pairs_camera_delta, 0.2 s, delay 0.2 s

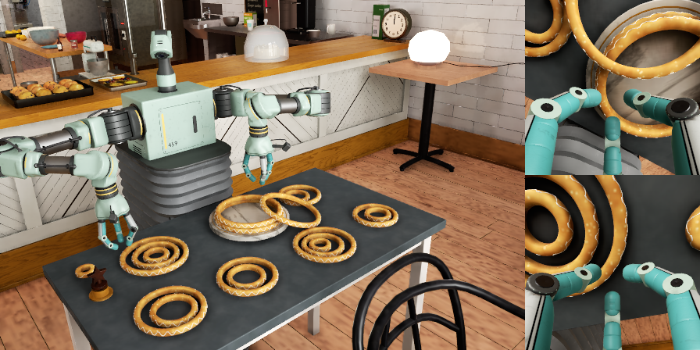R -409 192 1389, 13 92 38, -98 6 20, 28, tips 0 -22 147, 18 11 146, -19 11 146. L -8 10 1582, 3 92 39, 27 37 -89, 28, tips 0 22 147, 19 -11 147, -19 -11 147. Base. Camera 759, -3 -92 -40

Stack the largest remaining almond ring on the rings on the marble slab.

R: grip=+1 thumb thumb_x=+0 thumb_y=+0 thumb_z=+0 index index_x=+0 index_y=+0 index_z=+0 middle middle_x=+0 middle_y=+0 middle_z=+0 | L: position x=+1 y=+13 z=-22 rotation rx=+2.3 ry=-18.0 rz=-6.5 grip=+1 thumb thumb_x=+0 thumb_y=+0 thumb_z=+0 index index_x=-1 index_y=+0 index_z=+0 middle middle_x=+1 middle_y=+0 middle_z=+0 | base forward=+0 left=+0 turn_left=+0.0
